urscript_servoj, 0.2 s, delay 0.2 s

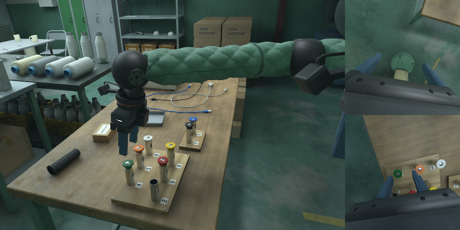R joints 87 14 -82 55 77 -87 41, 1052 -34 139, 17 0 -99, 0 -100 0, 50. L joints 87 45 -67 122 99 -109 78, 625 147 279, 0 0 -100, 0 -100 0, 110. Torso joints 638. Camera 776 435 497, 27 -85 -46, -96 -29 -3
servoj([1.5256, 0.2387, -1.4297, 0.9625, 1.3418, -1.5167, 0.7124]) # right
rq_move(138) # right
servoj([1.5188, 0.7804, -1.1752, 2.1272, 1.7240, -1.8946, 1.3635]) # left
rq_move(0) # left
set_torso([0.638])

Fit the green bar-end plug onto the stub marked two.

servoj([1.5130, 0.2195, -1.4297, 0.9556, 1.3268, -1.5017, 0.7273]) # right
servoj([1.5192, 0.7808, -1.1750, 2.1286, 1.7243, -1.8947, 1.3651]) # left
